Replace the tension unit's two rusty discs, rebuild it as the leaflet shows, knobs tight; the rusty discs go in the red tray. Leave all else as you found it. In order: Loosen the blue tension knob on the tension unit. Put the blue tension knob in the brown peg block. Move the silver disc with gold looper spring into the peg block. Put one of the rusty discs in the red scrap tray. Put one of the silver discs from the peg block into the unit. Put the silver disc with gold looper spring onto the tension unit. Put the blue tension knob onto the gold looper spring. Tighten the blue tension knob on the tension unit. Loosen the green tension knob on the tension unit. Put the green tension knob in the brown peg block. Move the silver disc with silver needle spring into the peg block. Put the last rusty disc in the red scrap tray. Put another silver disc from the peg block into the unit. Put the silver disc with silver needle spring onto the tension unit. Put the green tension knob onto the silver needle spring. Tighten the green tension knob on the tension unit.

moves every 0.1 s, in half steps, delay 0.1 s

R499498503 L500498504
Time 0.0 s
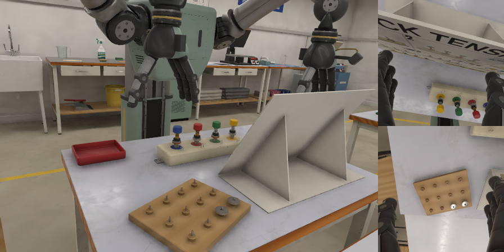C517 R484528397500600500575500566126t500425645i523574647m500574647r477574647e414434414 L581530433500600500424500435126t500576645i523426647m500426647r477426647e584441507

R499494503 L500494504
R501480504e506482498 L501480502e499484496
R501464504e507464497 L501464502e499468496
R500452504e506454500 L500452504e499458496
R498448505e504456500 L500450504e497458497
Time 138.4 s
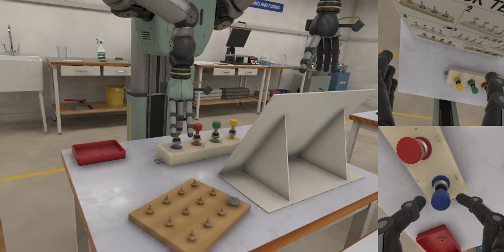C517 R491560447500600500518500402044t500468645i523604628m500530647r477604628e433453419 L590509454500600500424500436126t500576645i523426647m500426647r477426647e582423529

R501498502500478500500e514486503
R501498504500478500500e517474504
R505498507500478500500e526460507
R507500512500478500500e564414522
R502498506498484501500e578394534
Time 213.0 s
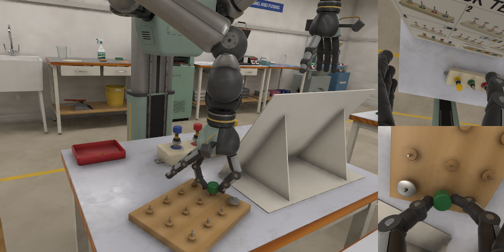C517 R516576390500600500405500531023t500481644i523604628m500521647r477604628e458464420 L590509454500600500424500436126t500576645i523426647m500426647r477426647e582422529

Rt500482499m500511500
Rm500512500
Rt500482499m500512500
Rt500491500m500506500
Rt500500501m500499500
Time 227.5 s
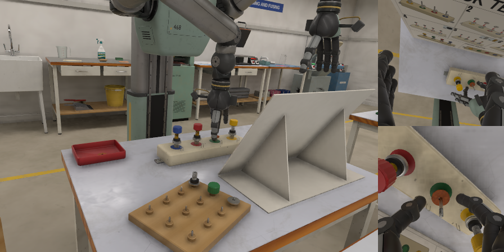C517 R523570466500600500521500598043t500469645i523604628m500530647r477604628e473464425 L590510454500600500424500436126t500576645i523426647m500426647r477426647e582423529

hold
hold
hold
R498498501
hold
R498500501
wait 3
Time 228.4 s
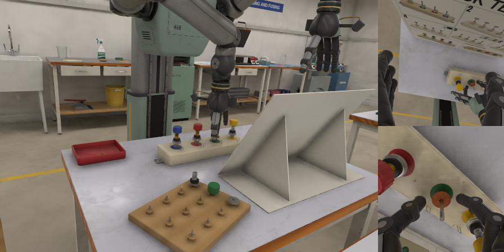C517 R523571466500600500521500598043t500469645i523604628m500530647r477604628e473465425 L590509454500600500424500436126t500576645i523426647m500426647r477426647e582423529

Rt500510500m500490500
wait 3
Rm500498500
Rm500496500
Rt500502501
Rt500503501m500494499
Rm500494498
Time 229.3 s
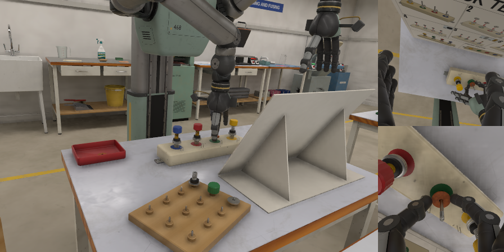C517 R523571466500600500521500598025t500478645i523604628m500520647r477604628e473465425 L590509454500600500424500436126t500576645i523426647m500426647r477426647e582422529

Rt500504499m500494497
Rt500504498m500494496
hold
R499498503
R499494503
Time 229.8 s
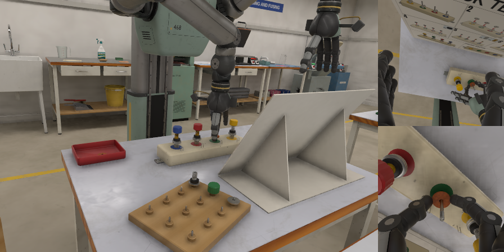C517 R523571466500600500521500598024t500479645i523604628m500520645r477604628e473465425 L590509454500600500424500436126t500576645i523426647m500426647r477426647e582423529

R499486503
R498476501
R498468501
R499458503
R499456503
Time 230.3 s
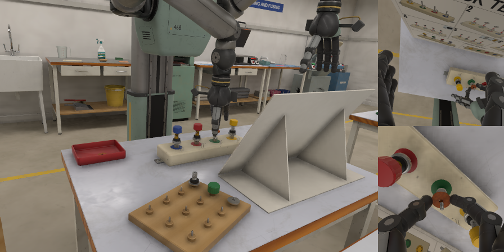C517 R523565466500600500521500598024t500479645i523604628m500520645r477604628e472462425 L590509454500600500424500436126t500576645i523426647m500426647r477426647e582422529

R499462503
R498470501
R499484503
hold
hold
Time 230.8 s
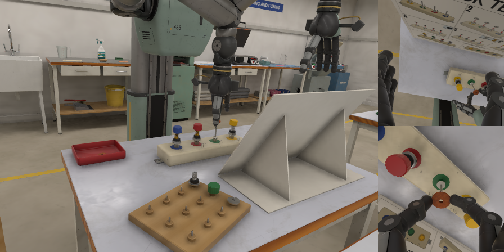C517 R523558466500600500521500598024t500479645i523604628m500520645r477604628e471457424 L590509454500600500424500436126t500576645i523426647m500426647r477426647e582422529

hold
R489482498e489480498
R472468494e475458497
R440470485e444456488
R411482477e417474481
R396492470e398490480
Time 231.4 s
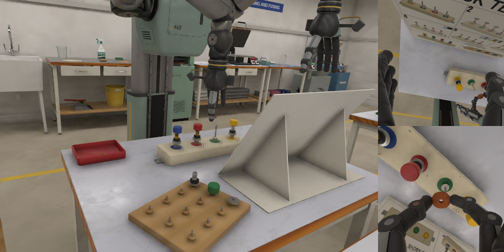C517 R516553464500600500521500598024t500479645i523604628m500520645r477604628e465450423 L590509454500600500424500436126t500576645i523426647m500426647r477426647e582422529

R391496469e386502482
R390500470e378512490
R393502469e373514498
R393506469498500501500
R392510471
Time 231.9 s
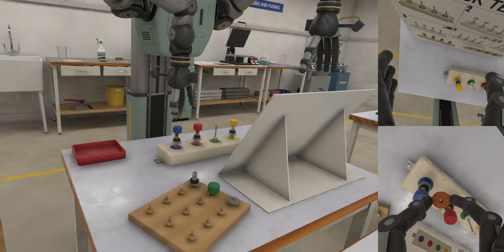C517 R487553455500600500521500598023t500479645i523604628m500520645r477604628e431450420 L590509454500600500424500436126t500576645i523426647m500426647r477426647e582423529

R392516471
R394522470e359558551
R396528470
R394530470
R397530473
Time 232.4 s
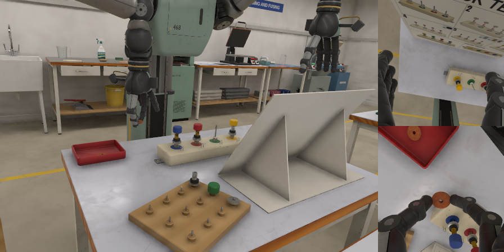C517 R461557448501600500521500598023t500479645i523604628m500520645r477604628e391463432 L590509454500600500424500436126t500576645i523426647m500426647r477426647e582423529

R398534475
R404538475e425520587
R414540478e451492566
R445538485
R474532493
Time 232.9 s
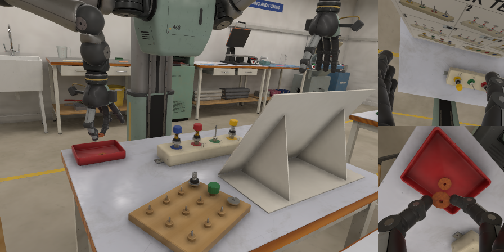C517 R432569440500600501521499598023t500479645i523604628m500520645r477604628e366471457 L590509454500600500424500436126t500576645i523426647m500426647r477426647e582423529

R492518497498500501500
R498504501
hold
hold
hold
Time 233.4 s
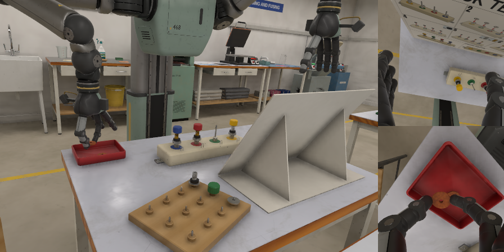C517 R428573438500600500521500598023t500479645i523604628m500520645r477604628e365470459 L590510454500600501424500436126t500576645i523426647m500426647r477426647e582423529

hold
R503498503
hold
hold
hold
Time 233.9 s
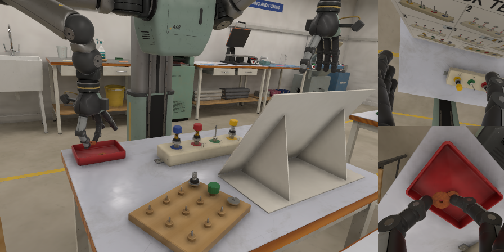C517 R429573438500600500521500598023t500479645i523604628m500520645r477604628e365470458 L590509454500600500424500436126t500576645i523426647m500426647r477426647e582423529

R501514502
R501532502
R501536502
R501530502
R499516503
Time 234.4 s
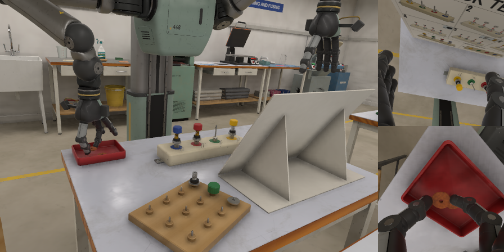C517 R429578438500600500521500598023t500479645i523604628m500520645r477604628e367470455 L590509454500600500424500436126t500576645i523426647m500426647r477426647e582423529

hold
hold
R501498502
Rt500489500m500511500
Rt500480499m500511499
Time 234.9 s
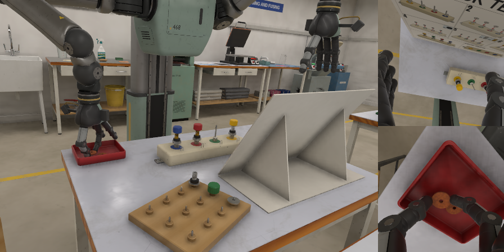C517 R428581438500600500521500598023t500479645i523604628m500520645r477604628e368470455 L590509454500600500424500436126t500576645i523426647m500426647r477426647e582423529

Rt500480499m500511499
Rt500492500m500506501
Rt500503500m500501502
Rt500507500
Rm500498501
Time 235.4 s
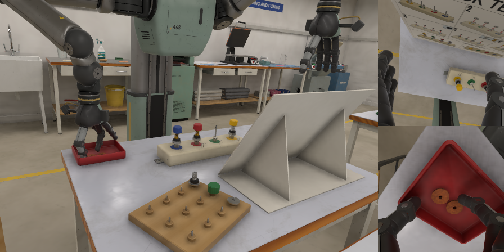C517 R429581438500600500521500598052t500463645i523604628m500532646r477604628e368470455 L590509454500600500424500436126t500576645i523426647m500426647r477426647e582423529

hold
Rt500502500m500499500
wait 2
R501480504
R503460501
R515448494500496500500
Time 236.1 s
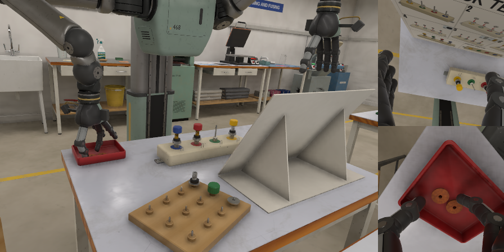C517 R429580438500600500521500598044t500469645i523604628m500530646r477604628e367470455 L590509454500600501424500436126t500576645i523426647m500426647r477426647e582423529

R533448485500490500500
R561460470501486502500
R585476454501484502500
R596486450500482500500
R594488450500480500500
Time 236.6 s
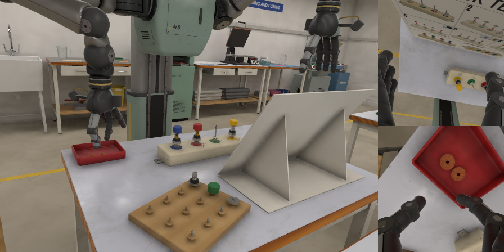C517 R441569431500600500511500599044t500469645i523604628m500530646r477604628e375469445 L590509454500600500424500435126t500576645i523426647m500426647r477426647e582423529

R594488450500480500500
R594488450500482500500e597488434
R596488450497482499500e598484443
R598486449497480499500
R594488450500480500500
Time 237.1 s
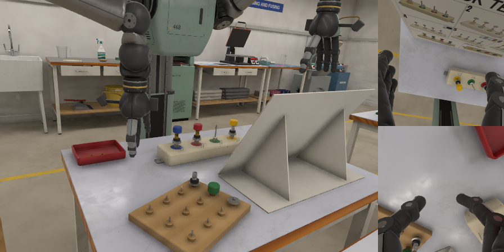C517 R467566416500600500493500600044t500469645i523604628m500530646r477604628e401467426 L590509454500600500424500436126t500576645i523426647m500426647r477426647e582423529

R596488450500482500500
R593490451499482498500
R594490450499482498500
R596490450497486499500e609490488
R596490450497492499500
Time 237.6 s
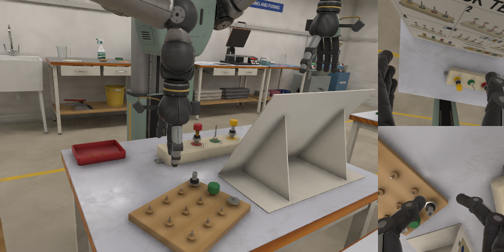C517 R493564402500600501475499597044t500469645i523604628m500530646r477604628e427466418 L590509454500600500424501436126t500576645i523426647m500426647r477426647e582423529

R594492448
R592498449
R589504452
R578512459
R554520473
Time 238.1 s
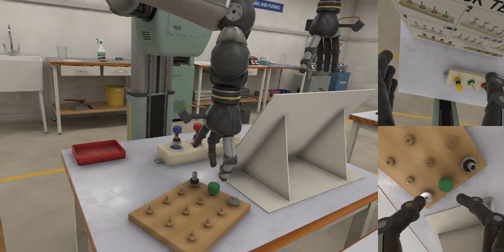C517 R519564387500600500472500596044t500469645i523604628m500530646r477604628e458466420 L590509454500600500424500436126t500576645i523426647m500426647r477426647e582423529

R525526488
R505516496
R498504501
hold
R499498503500500500500
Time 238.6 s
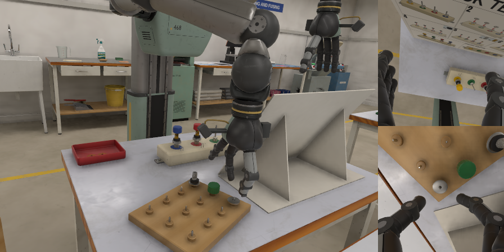C517 R527568382500600500472500596044t500469645i523604628m500530646r477604628e470470424 L590509454500600500424500436126t500576645i523426647m500426647r477426647e582422529

hold
hold
hold
hold
R495496504
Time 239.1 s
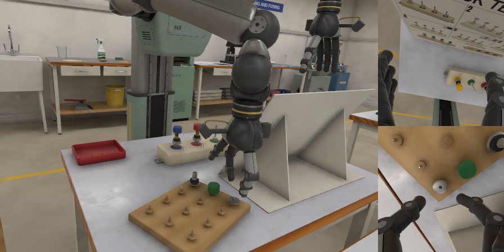C517 R527568382500600500472500596044t500469645i523604628m500530646r477604628e471470424 L590509454500600500424500436126t500576645i523426647m500426647r477426647e582422529

hold
R496496506
R498498505
hold
hold
R499514503
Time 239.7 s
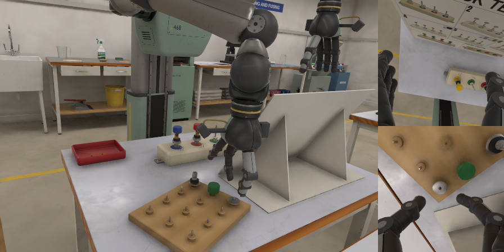C517 R527568382500600500472500596044t500469645i523604628m500530646r477604628e470470423 L590509454500600500424500436126t500576645i523426647m500426647r477426647e582422529

R501530502
R500536500
R500536500
R499530503
R498524505
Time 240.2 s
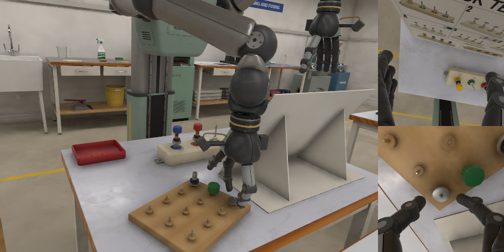C517 R527575382500600500472500596044t500469645i523604628m500530646r477604628e473475425 L590509454500600500424500436126t500576645i523426647m500426647r477426647e582422529

R498512505
hold
Rm500499501
hold
Rt500501501m500498502
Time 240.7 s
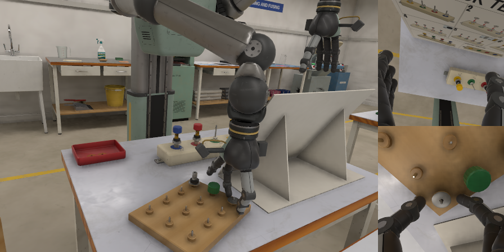C517 R527579382500600500472500596044t500469645i523604628m500530646r477604628e474477426 L590509454500600500424500436126t500576645i523426647m500426647r477426647e582423529

R499506503
R499508503
R497510503
hold
Rt500500499m500500499
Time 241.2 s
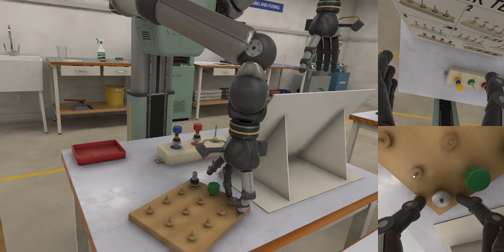C517 R527578382500600500472500596043t500469646i523604628m500530647r477604628e475477426 L590509454500600500424500436126t500576645i523426647m500426647r477426647e582423529

Rt500500498m500500498
Rt500510499m500491499
Rt500517499m500486500
Rm500487500
Rt500509500m500496501
Rt500500501m500504502
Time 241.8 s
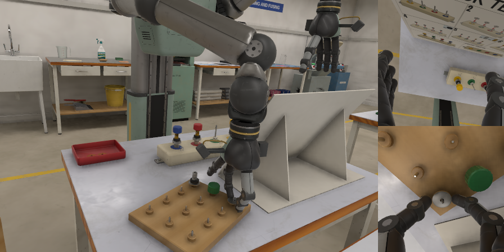C517 R527579381500600500472500596025t500480644i523604628m500522646r477604628e474477426 L590509454500600500424500436126t500576645i523426647m500426647r477426647e582423529

Rt500497501m500506502
Rt500495502m500508502
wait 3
R496504506
R496500506
R498490505m500500501
